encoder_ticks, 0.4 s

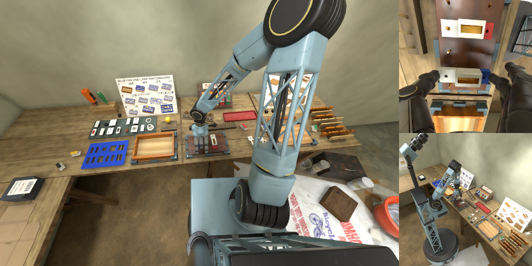R joints 11 33 39 134 -46 28 -118, 478 179 86, -2 0 -100, -100 -8 2, 109, tips 0 -69 176, 30 95 176, 0 63 178, -30 95 176. Torso joints 539. Base. Head -2 56. Camera 11 201 858, 56 -2 -83, -4 -100 0
2173,2427,2493,3568,1522,2369,702,109,0,-69,176,30,95,176,0,63,178,-30,95,176,539,0,0,2048,2022,2686

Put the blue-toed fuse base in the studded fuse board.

2164,2434,2480,3569,1510,2359,712,94,0,-38,175,30,95,176,0,16,171,-30,95,176,539,0,0,2048,2022,2686
